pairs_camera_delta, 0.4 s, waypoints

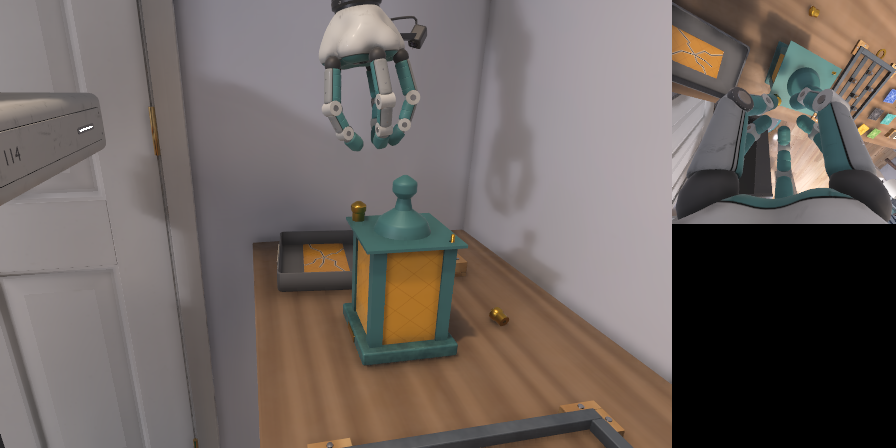R 46 -112 544, 14 96 24, -33 28 -90, 34, tips 0 -25 147, 24 -8 147, 15 20 147, -15 20 147, -23 -7 146. Base. Camera 342, 1 -94 -34

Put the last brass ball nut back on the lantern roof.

position x=+75 y=+4 z=-1 rotation rx=-2.2 ry=-37.4 rz=-6.6 grip=+5 thumb thumb_x=+0 thumb_y=-2 thumb_z=+0 index index_x=+3 index_y=-1 index_z=+0 middle middle_x=+1 middle_y=+2 middle_z=+0 ring ring_x=-1 ring_y=+2 ring_z=+0 little little_x=-2 little_y=-1 little_z=+0
